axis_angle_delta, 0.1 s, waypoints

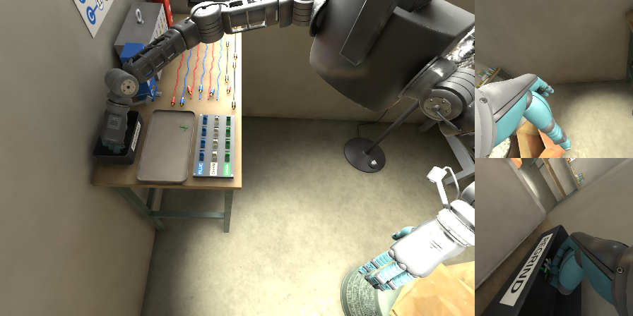R 763 -331 17, 30 -23 -92, 61 79 0, 0, tips 18 38 106, 20 52 108, 7 45 63, -10 42 56. L 424 394 187, 0 0 -100, -100 0 0, 96, tips 15 12 123, 21 -106 124, 4 -106 125, -13 -107 122. Camera 731 234 700, -35 -36 -87, -78 62 5

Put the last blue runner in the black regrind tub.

right position: 0.0 0.0 -0.2; rotation: -0.07 -0.89 -0.45 0.1; thumb: 0.0 0.3 -0.2; index: 0.0 -0.4 -0.3; middle: 0.0 0.0 0.0; ring: 0.0 -0.1 0.1
left position: 0.0 0.0 0.0; rotation: -0.25 -0.09 0.96 0.1
